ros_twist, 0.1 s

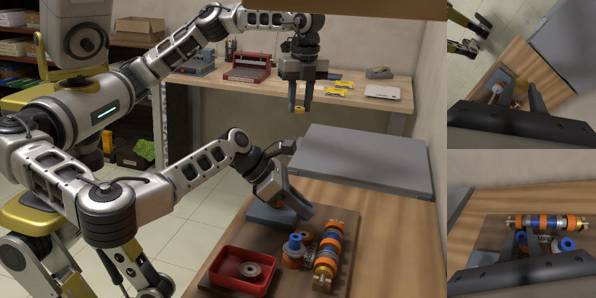R 600 -39 91, 75 16 -64, 21 -98 0, 22. L 537 198 235, 0 0 -100, 90 44 0, 29. Base. Camera 648 -786 554, -27 87 -41, 95 31 2

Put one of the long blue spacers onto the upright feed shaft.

right_twist: {linear: {x: -0.032, y: 0.040, z: 0.234}, angular: {x: 0.00, y: 0.00, z: 0.00}}
right_gripper: {position: 0.000}
left_twist: {linear: {x: 0.000, y: 0.000, z: 0.000}, angular: {x: 0.00, y: 0.00, z: 0.00}}
left_gripper: {position: 0.000}
cmd_vel: {linear: {x: 0.000, y: 0.000}, angular: {z: 0.00}}
